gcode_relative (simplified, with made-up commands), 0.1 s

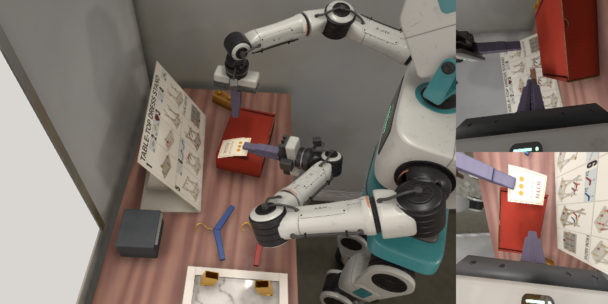R 578 -62 169, 0 0 -100, 99 15 0, 0. L 491 44 151, 97 -2 -23, -23 -4 -97, 0. Base. Camera 238 754 1066, 26 -57 -78, -91 -41 0

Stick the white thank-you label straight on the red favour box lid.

T1 G91 G1 X0.0 Y0.0 Z0.0 A0.0 B0.0 C0.0 S1.2
T2 G91 G1 X1.0 Y-23.4 Z-2.1 A-0.1 B0.2 C-0.6 S0.3
